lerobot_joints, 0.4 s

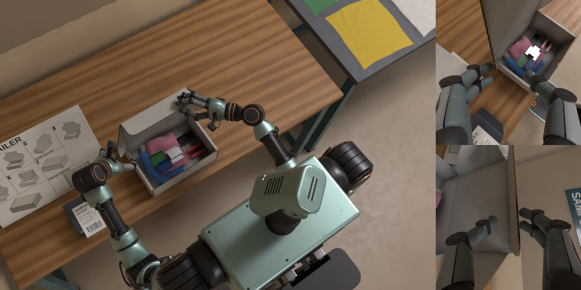R joints -4 -1 109 61 -50 -49, 562 -78 1087, 71 67 -19, 26 0 97, 34, tips 0 -26 146, 12 25 147, -12 25 147. L joints 12 11 103 42 -91 46, 542 168 1020, 32 -52 -79, -82 -57 5, 50, tips 0 34 146, 12 -33 147, -12 -33 146. Torso joints 851. Base. Camera -25 294 2476, 27 -26 -93, -57 -82 6
{"right_j1.pos": -3.5, "right_j2.pos": -0.6, "right_j3.pos": 108.8, "right_j4.pos": 60.6, "right_j5.pos": -50.4, "right_j6.pos": -49.5, "right_grip.pos": 27, "right_thumb_x.pos": 0.0, "right_thumb_y.pos": -26.2, "right_thumb_z.pos": 145.6, "right_index_x.pos": 11.5, "right_index_y.pos": 25.0, "right_index_z.pos": 147.1, "right_middle_x.pos": -11.5, "right_middle_y.pos": 24.8, "right_middle_z.pos": 146.8, "left_j1.pos": 12.2, "left_j2.pos": 10.9, "left_j3.pos": 103.0, "left_j4.pos": 42.3, "left_j5.pos": -91.1, "left_j6.pos": 45.7, "left_grip.pos": 40, "left_thumb_x.pos": 0.0, "left_thumb_y.pos": 34.1, "left_thumb_z.pos": 145.6, "left_index_x.pos": 11.5, "left_index_y.pos": -32.7, "left_index_z.pos": 146.7, "left_middle_x.pos": -11.5, "left_middle_y.pos": -33.0, "left_middle_z.pos": 146.1, "t1.pos": 850.9, "forward.pos": 0.0, "left.pos": 0.0, "turn_left.pos": 0.0}

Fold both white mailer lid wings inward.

{"right_j1.pos": -4.8, "right_j2.pos": 1.0, "right_j3.pos": 110.4, "right_j4.pos": 61.6, "right_j5.pos": -50.1, "right_j6.pos": -48.8, "right_grip.pos": 27, "right_thumb_x.pos": 0.0, "right_thumb_y.pos": -26.3, "right_thumb_z.pos": 145.6, "right_index_x.pos": 11.5, "right_index_y.pos": 25.1, "right_index_z.pos": 147.1, "right_middle_x.pos": -11.5, "right_middle_y.pos": 25.3, "right_middle_z.pos": 146.7, "left_j1.pos": 12.2, "left_j2.pos": 10.9, "left_j3.pos": 103.0, "left_j4.pos": 42.2, "left_j5.pos": -91.1, "left_j6.pos": 45.7, "left_grip.pos": 40, "left_thumb_x.pos": 0.0, "left_thumb_y.pos": 34.4, "left_thumb_z.pos": 145.6, "left_index_x.pos": 11.5, "left_index_y.pos": -33.1, "left_index_z.pos": 146.8, "left_middle_x.pos": -11.5, "left_middle_y.pos": -33.0, "left_middle_z.pos": 146.1, "t1.pos": 850.9, "forward.pos": 0.1, "left.pos": 0.1, "turn_left.pos": 0.0}
